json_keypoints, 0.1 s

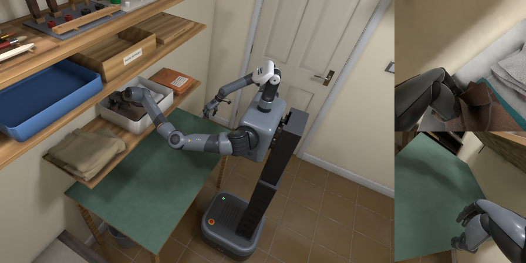R 458 -364 96, 1 -1 -100, 58 81 0, 36, tips 17 21 124, 26 73 125, 6 73 124, -15 73 121. L 841 183 407, 28 -1 -96, -96 2 -28, 5, tips 11 -26 123, 23 -45 123, 6 -49 125, -13 -48 121. Base. Camera -58 998 1365, 29 -64 -71, -88 -47 7
{"right": {"points": [457.1, -363.3, 215.6, 442.0, -386.7, 95.6, 474.5, -341.4, 95.6], "thumb": [17.1, 20.8, 123.7], "index": [25.9, 73.3, 125.2], "middle": [5.6, 72.9, 124.5], "ring": [-14.9, 73.4, 121.2]}, "left": {"points": [807.1, 183.6, 522.2, 829.1, 183.1, 403.6, 852.9, 182.5, 410.6], "thumb": [11.4, -25.7, 122.8], "index": [23.3, -45.4, 123.2], "middle": [5.6, -48.6, 124.9], "ring": [-12.7, -48.1, 121.4]}, "base": [0.0, 0.0, 0.000]}

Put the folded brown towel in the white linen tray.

{"right": {"points": [457.3, -363.6, 215.4, 442.0, -387.1, 95.4, 474.8, -341.5, 95.4], "thumb": [17.2, 20.6, 123.7], "index": [25.7, 73.3, 125.2], "middle": [5.6, 73.5, 125.2], "ring": [-15.2, 73.5, 121.2]}, "left": {"points": [812.3, 182.5, 519.4, 832.2, 182.2, 400.6, 851.6, 181.8, 405.6], "thumb": [20.8, -59.7, 109.6], "index": [21.6, -29.5, 114.9], "middle": [5.6, -38.3, 119.3], "ring": [-13.0, -47.1, 120.9]}}
